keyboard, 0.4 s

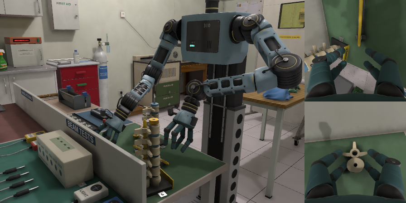R -222 452 972, -56 74 -37, -55 0 83, 57, tips 19 -37 131, 19 36 131, -19 27 132, -19 -26 132. L 83 395 831, -38 87 -33, 64 50 58, 44, tips 19 30 131, 19 -30 131, -19 -30 131, -19 30 131. Base. Camera 484, 0 26 96, 100 0 0

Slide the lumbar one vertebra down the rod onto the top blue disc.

R> d16 r50 w3 q1
